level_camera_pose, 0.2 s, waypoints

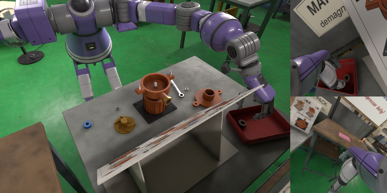R -568 333 357, 0 100 0, 36 0 -93, 96, tips 15 -12 123, 21 106 124, 4 106 125, -13 107 122. L 345 471 389, 0 100 0, -68 0 73, 42, tips 15 -18 125, 24 -75 126, 6 -76 125, -10 -40 66. Base. Camera 550, -1 71 70, 100 2 0
R358583339500600500536500407096t500500500i500500500m500500500r500500500 L586618347500600500432500573042t500500500i500500500m500500500r500500500 B500500500

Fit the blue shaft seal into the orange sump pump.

L585606349500600500432500573043t500501500
